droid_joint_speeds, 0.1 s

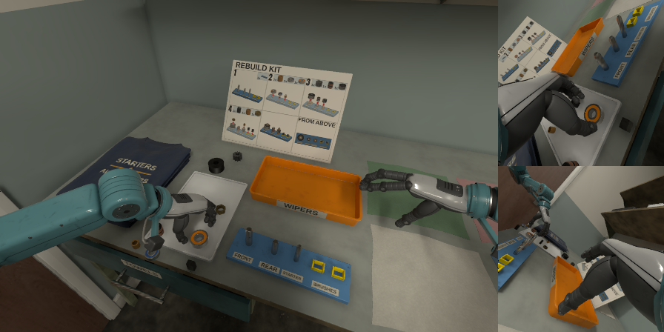R joints 109 34 -143 72 -143 -51 -127, 574 -133 140, 12 56 -82, 18 80 57, 96, tips 15 -12 123, 21 106 124, 4 106 125. L joints 16 61 -24 129 46 -62 21, 421 260 53, 0 0 -100, -90 44 0, 56, tips 15 -12 124, 21 -82 125, 4 -82 125. Torso joints 283. Base. Head 20 41. Camera 157 29 546, 71 26 -66, 34 -94 0

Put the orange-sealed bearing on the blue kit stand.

[0.00, 0.00, 0.00, 0.00, 0.00, 0.00, 0.00, 0.00, 0.000, 0.000, 0.000, 0.000, 0.000, 0.000, 0.000, 0.000, 0.000, -0.07, -0.11, -0.09, -0.19, -0.13, 0.17, -0.10, 0.41, 0.000, 0.000, 0.000, 0.000, 0.000, 0.000, 0.000, 0.000, 0.000, 0.000, 0.000, 0.000, 0.00, 0.00, 0.00]
